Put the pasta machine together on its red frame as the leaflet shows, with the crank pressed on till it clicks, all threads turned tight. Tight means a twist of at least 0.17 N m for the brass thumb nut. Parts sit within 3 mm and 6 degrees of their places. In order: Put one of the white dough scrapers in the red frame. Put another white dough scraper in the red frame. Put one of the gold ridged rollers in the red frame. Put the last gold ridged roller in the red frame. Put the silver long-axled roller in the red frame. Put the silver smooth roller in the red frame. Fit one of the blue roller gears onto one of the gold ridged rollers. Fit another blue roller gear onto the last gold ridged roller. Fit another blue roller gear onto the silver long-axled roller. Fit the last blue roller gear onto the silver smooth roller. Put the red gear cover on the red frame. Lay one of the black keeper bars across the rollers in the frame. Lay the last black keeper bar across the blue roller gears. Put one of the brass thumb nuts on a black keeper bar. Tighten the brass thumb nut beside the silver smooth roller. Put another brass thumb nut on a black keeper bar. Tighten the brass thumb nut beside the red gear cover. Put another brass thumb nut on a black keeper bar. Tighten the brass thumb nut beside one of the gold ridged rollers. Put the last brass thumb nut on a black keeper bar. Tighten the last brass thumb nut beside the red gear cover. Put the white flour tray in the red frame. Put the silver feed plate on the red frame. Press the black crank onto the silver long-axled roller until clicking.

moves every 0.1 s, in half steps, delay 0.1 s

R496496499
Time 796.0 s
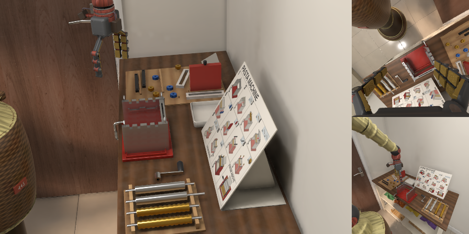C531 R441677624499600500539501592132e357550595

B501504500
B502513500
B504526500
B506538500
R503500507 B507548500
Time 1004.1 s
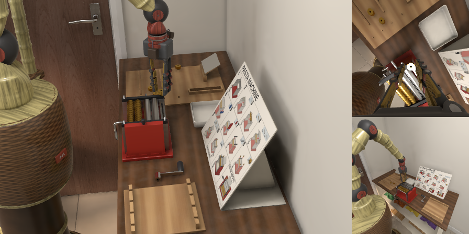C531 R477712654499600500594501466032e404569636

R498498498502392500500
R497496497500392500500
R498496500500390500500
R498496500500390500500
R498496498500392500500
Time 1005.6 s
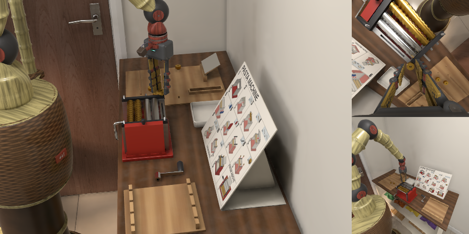C531 R478712654499600500421499561032e404569636

R496496499502392500500
R498496500502392500500
R498496500500390498500
R498496500500390498500
R496496501500392500500
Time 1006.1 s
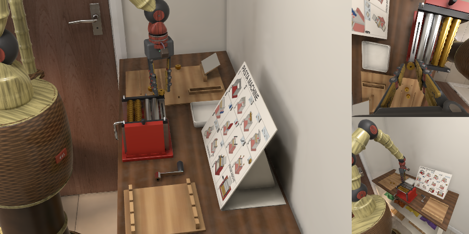C531 R478712654499600500409499459032e404569636

R496498499500392500500
R496498499502390500500
R496496499502390500500
R496496499500414498500
R496496499500456498500
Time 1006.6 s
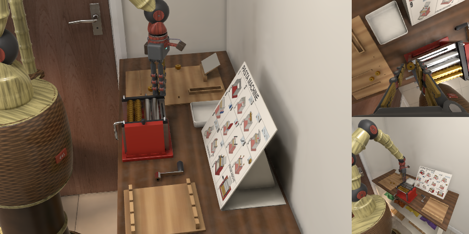C531 R478712654498600500483500401032e405569637

hold
hold
hold
R498496500500500500483
hold
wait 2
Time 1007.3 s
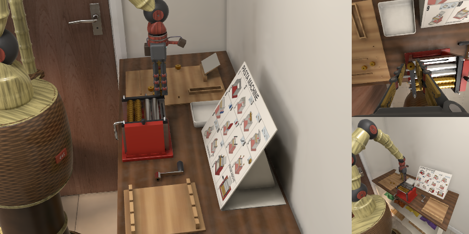C531 R477712654499600500503500400032e404569637

hold
hold
hold
hold
hold
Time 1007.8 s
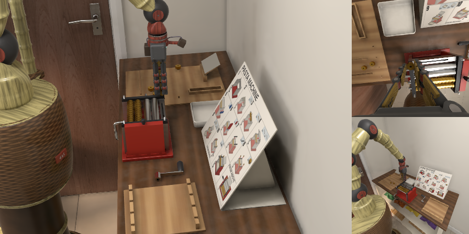C531 R477712654499600500503500400022e404569637

R498496500500500500490
R498496500500524500500
R498496500500566500500
R498496500500598500500
R498496500500608500500
R498496500500610500500
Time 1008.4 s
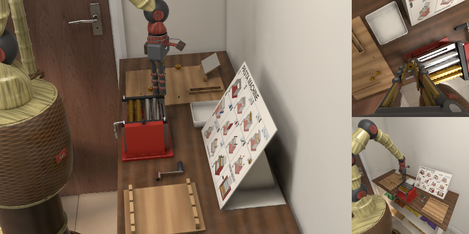C531 R478712654499600500473500404022e404569637

R498496500500610500500
R498496500500610500500
R498496500500608500500
R498496500500608500500
R498496500500610502500
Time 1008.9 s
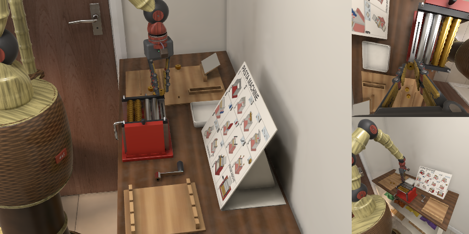C531 R478712654499600500403499478022e404569636

R498496500500610502500
R498496500500608500500
R496496499500608500500
R496496499500610500500
R496496499500610500500
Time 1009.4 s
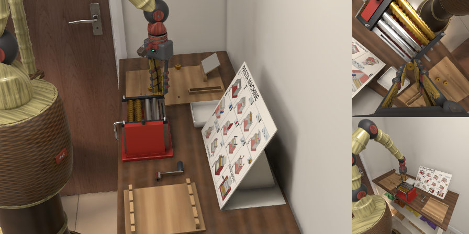C531 R478712654499600500427499568022e405569636

R496496499500610500500
R496496499500610500500
R496496499500608500500
R496496501500608500500
R496496501500610500500
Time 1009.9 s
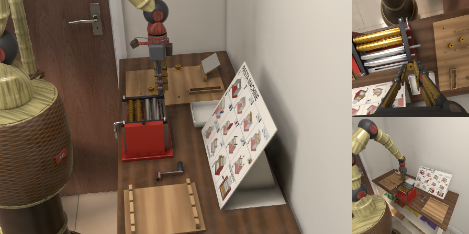C531 R477712653499600500506500600022e404568636

R498496502500610502500
R498496502500610502500
R498496502500610500500
R498496502498608500500
R498496502500608500500
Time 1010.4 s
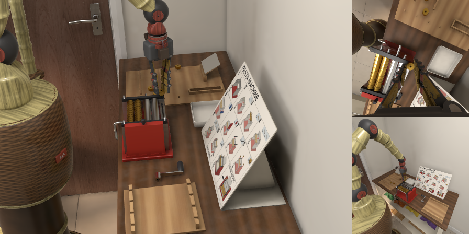C531 R477712654499600500591501542022e405568636

R498496502500610500500
R498496502500610500500
R498496502500608500500
R498496502500608500500
R498496500500610500500
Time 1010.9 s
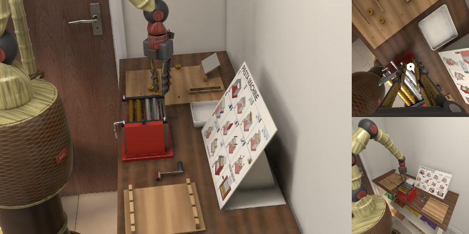C531 R477712654499600500586501448022e405568637

R498496500500588500500
R498496500500544500500
R498496500500512500500
hold
hold
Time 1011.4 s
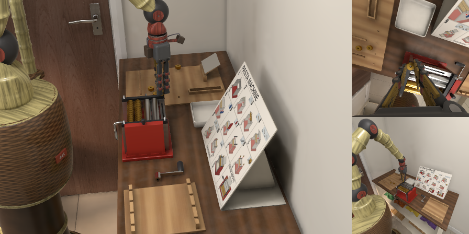C531 R477712654499600500543501409022e405568637

R498496500500500500510
hold
hold
hold
hold
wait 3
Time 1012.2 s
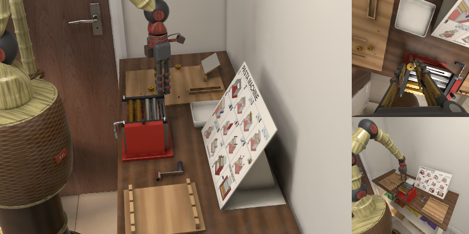C531 R478712654499600500542501409032e405568637

R496498499500474498500
R496498499500430498500
R496496499500398500500
R497496497500386500500
R497496497500382500500
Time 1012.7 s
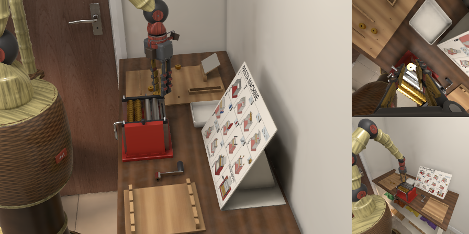C531 R477712654499600500582501442032e405568637

R497496497500382500500
R496496499502384500500
R496496499502384500500
R498496498500384500500
R498496498500382500500
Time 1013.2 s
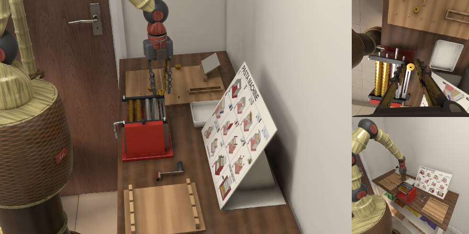C531 R477712654499600500591501542032e405568636

R498498500500382500500
R498498498502384500500
R498496498502384498500
R498496498500384498500
R498496500500384498500
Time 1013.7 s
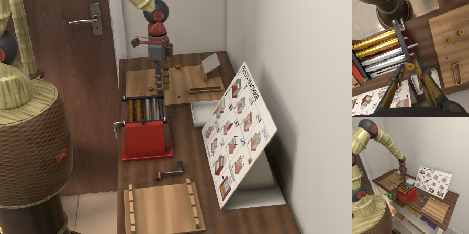C531 R478712654499600500509500600032e405568636

R498496500500384500500
R498496500500382500500
R498498500500382500500
R498498500500384500500
R498496500500384500500
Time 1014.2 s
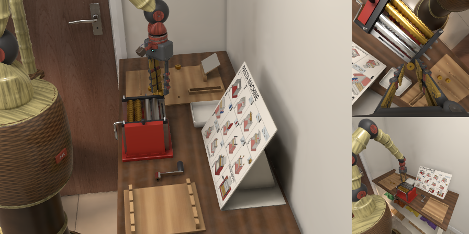C531 R478713654499600500418499558032e405568637

R498496500500384498500
R496496501502382498500
R496496501502382500500
R496496499500384500500
R498496500500384498500
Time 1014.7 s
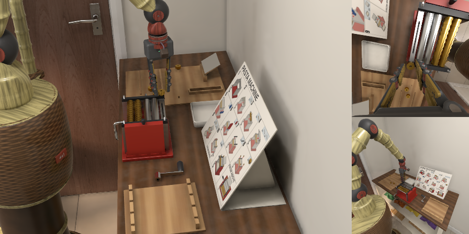C531 R478712654499600500409499458032e405568637

R496496499500384498500
R496496499500384500500
R496498499500384500500
R498498500500408500500
R496496499500452500500
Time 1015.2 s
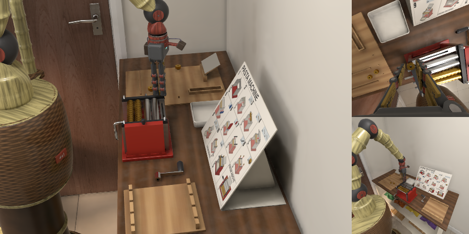C531 R478713654499600500489500401032e405568637

hold
hold
hold
R498498498502500500483
Re490520498
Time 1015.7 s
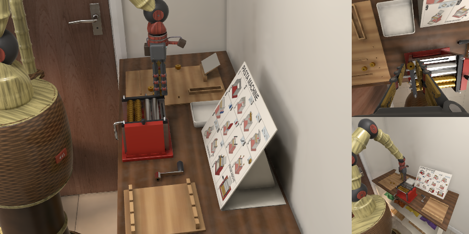C531 R477712654499600500501500400032e405568637

Re488520499
hold
hold
Re496512501
R498496502
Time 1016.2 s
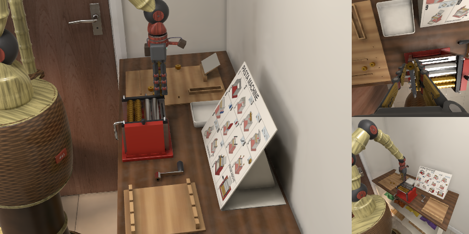C531 R477713654498600500501500400023e404569636

hold
hold
R498496502500500498490
R498496502500526498500
R500496502500570500500
R500496502500602500500
